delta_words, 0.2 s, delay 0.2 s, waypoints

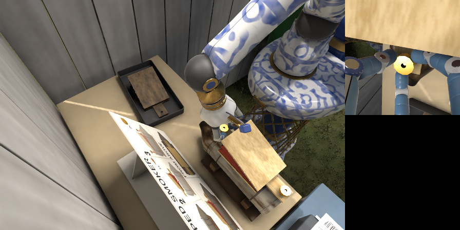R 147 561 327, 35 93 5, -92 36 -16, 23, tips 0 -17 147, 18 10 146, -19 10 147. Base. Camera 719, -1 83 55, 100 1 0

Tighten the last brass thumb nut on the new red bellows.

R left 2 down 1 tipnear 1 cw 59 tipright 4 close 23t500520487i473484482m530484481 B500500500
